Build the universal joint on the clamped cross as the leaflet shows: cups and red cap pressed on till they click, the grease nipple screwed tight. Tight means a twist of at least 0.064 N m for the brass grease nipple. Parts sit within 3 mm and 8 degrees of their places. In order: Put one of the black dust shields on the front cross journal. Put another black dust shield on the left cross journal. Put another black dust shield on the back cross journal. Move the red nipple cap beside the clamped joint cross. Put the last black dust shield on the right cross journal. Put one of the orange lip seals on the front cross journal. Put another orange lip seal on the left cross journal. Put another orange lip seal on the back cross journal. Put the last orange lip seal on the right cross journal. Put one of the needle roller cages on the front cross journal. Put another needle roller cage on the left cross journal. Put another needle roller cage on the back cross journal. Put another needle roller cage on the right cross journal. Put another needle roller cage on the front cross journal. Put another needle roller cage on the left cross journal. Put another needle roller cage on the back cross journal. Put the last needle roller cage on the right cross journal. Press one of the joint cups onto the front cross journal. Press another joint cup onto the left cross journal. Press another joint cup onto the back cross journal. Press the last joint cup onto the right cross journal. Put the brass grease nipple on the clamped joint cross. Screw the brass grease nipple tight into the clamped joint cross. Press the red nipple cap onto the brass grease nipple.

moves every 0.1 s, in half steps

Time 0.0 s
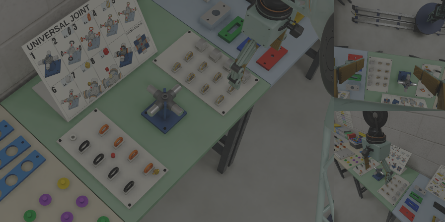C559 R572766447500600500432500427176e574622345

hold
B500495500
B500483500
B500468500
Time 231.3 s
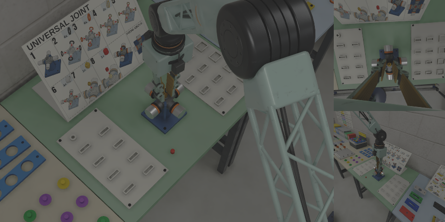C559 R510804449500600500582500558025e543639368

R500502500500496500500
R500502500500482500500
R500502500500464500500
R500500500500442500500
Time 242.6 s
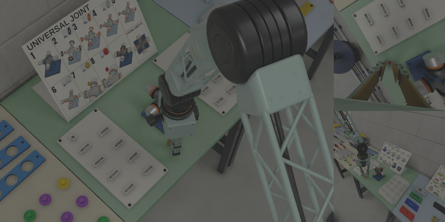C559 R516828414500600500481500598027e539638365

R500508500
R501518502
R501524502
R500520500
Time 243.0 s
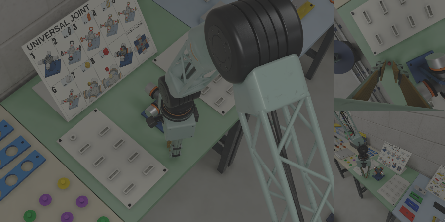C559 R517831414500600500481500598027e538640367

R498512501
R498506501
hold
R500500500500500500473
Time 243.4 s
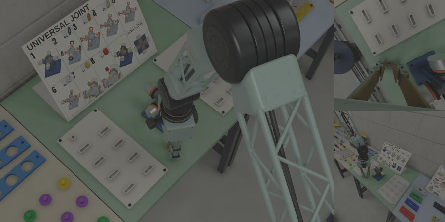C559 R516832414500600500481500598027e537641368

hold
hold
hold
hold
hold
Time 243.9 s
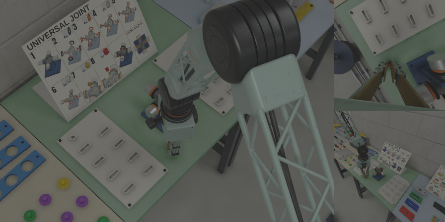C559 R516832414500600500481500598013e538641368

R501480502
R499456504
R497422518
R492406536
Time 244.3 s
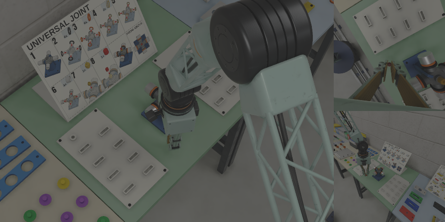C559 R516821416500600501481499598013e540635363

R487398560
R485406580
R483424595
R481436600
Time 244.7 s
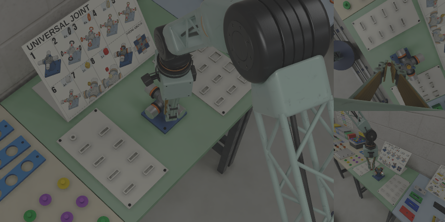C559 R513804430500600499481501598013e544630360

R480456592
R484474578
R488494556
R493502538
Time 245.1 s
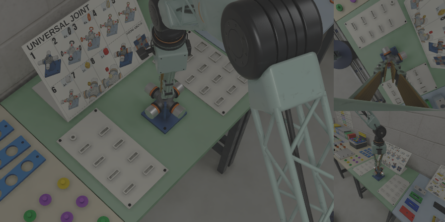C559 R510797446500600498481502598013e544635365

R498504520
hold
R500500500
hold
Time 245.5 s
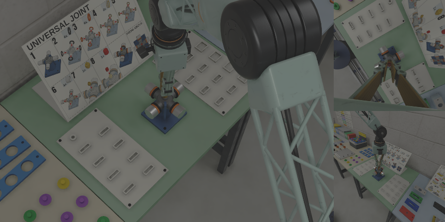C559 R510798449500600500481500598013e544636366

R498502501
R498504501
R498506501
R499508503
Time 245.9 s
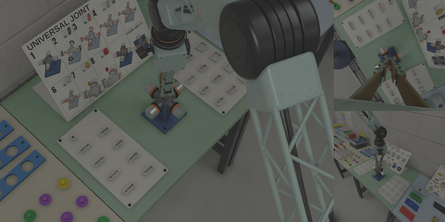C559 R509799449500600500481500598013e543637366

R501510502
R500512500
R500514500
R500514500
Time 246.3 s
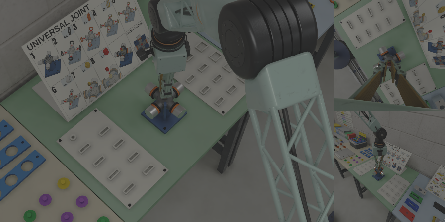C559 R509801449500600500481500598012e543638367

R500514500
R500512500
hold
R498512501
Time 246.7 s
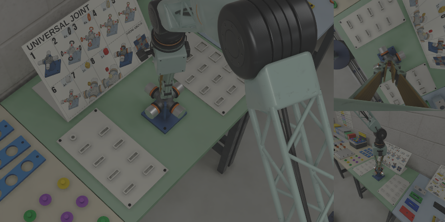C559 R510801449500600500481500598012e543638368

hold
hold
R498506501
R498502501
R498498501
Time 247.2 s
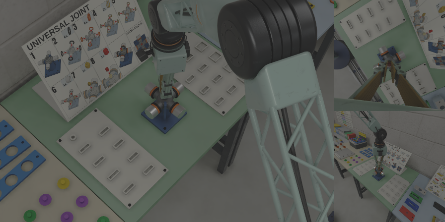C559 R509801449500600500481500598012e543638368

hold
hold
hold
R498500501501500502515
hold
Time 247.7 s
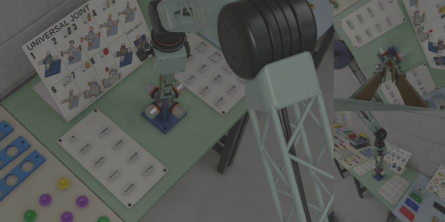C559 R510801449500600500481500598012e543638368

hold
hold
R502500499
hold
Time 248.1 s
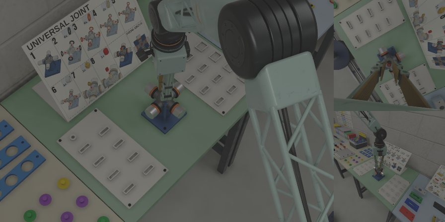C559 R509801449500600500481500598027e543638367

hold
hold
R500480500
R505458496500500500540
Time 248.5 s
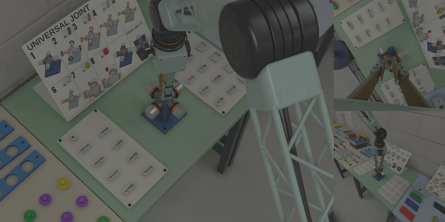C559 R509801449500600500481500598028e544638367

R519434481500500500540
R535428466499500498540
R542432460499500498530
R541444462
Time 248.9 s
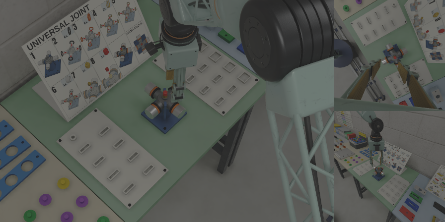C559 R516785442500600501481499598070e549626358

R531462472
R521474481
R510488491
hold
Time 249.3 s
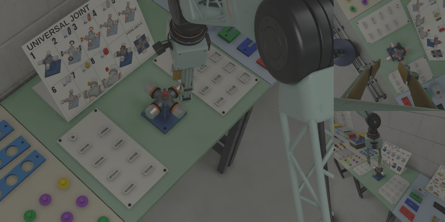C559 R520780439500600501481499598070e553620353

hold
hold
hold
hold
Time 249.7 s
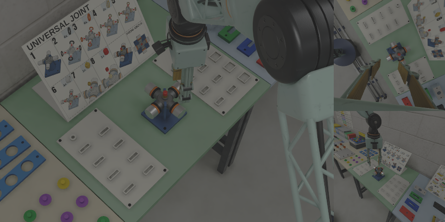C559 R520780439500600500481500598070e552621353

hold
hold
hold
hold
